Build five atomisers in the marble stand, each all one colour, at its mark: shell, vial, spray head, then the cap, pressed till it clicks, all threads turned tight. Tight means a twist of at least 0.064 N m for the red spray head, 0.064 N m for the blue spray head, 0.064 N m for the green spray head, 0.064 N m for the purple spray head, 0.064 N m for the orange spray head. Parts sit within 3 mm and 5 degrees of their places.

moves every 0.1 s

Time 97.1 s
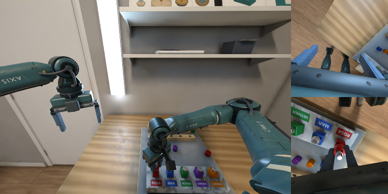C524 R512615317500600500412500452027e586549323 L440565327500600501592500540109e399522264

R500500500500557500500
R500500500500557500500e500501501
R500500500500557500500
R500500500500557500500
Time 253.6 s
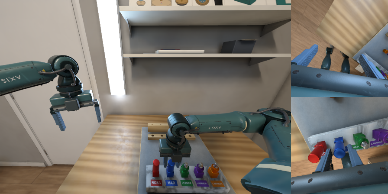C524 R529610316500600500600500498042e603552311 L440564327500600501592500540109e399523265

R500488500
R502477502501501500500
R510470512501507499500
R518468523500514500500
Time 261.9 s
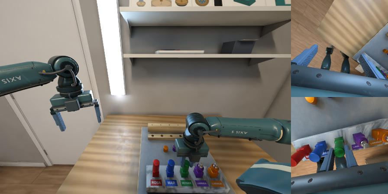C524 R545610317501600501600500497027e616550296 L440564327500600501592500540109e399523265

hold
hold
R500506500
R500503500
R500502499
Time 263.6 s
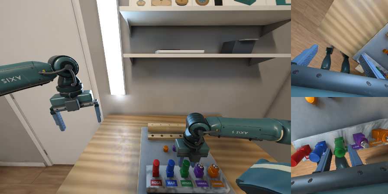C524 R545610316500600502600500497042e616550296 L440564327500600501592500540109e399523265

R500493500499500500500
R500483501
R501481513
R502484528
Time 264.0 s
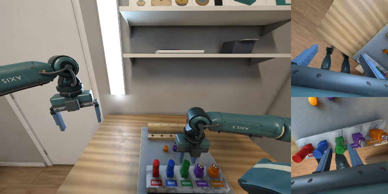C524 R545604319500600501600500497042e616550296 L440564327500600501592500540109e399523265

R502492538
R501501543
R502509543
R502514543
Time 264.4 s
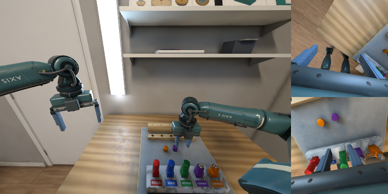C524 R546603334500600500600500497042e612550302 L440564327500600501592500540109e399523265

R502521540
R501528534
R501533526
R501535517
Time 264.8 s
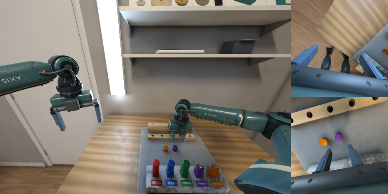C524 R547615352500600500600500497042e607554308 L440564327500600501592500540109e399523265

R501531508
R501523503
R500512501
hold
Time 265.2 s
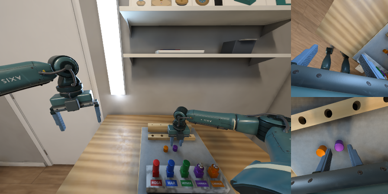C524 R547625354500600500600500497042e605557309 L440564327500600501592500540109e399523265

R500501500
Re501495500
hold
hold
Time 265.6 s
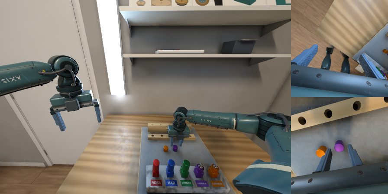C524 R547625354500600501600500497042e605556309 L440564327500600501592500540109e399523265

R500508499
R500515500
R499516501
R499513500
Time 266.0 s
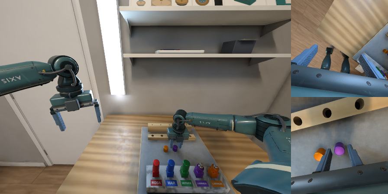C524 R547629354500600501600500497042e604557310 L440564327500600501592500540109e399523265

R500508499
hold
hold
hold
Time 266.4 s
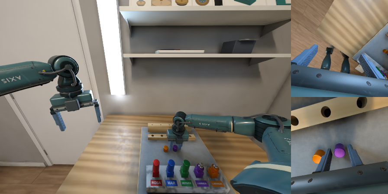C524 R547632354500600501600500497042e604558310 L440564327500600501592500540109e399523265

R500500500500500500460
R500500500500500500460
R500500500500500500464
hold
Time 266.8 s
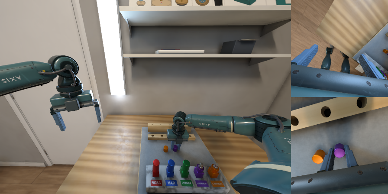C524 R547632354500600501600500497027e604558310 L440564327500600501592500540109e399523265

hold
hold
R500494500
R500484500
R501473497
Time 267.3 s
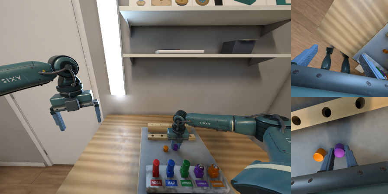C524 R547629354500600501600500497027e604557310 L440564327500600501592500540109e399523265

R503463493
R505460486
R508462479
R511468472
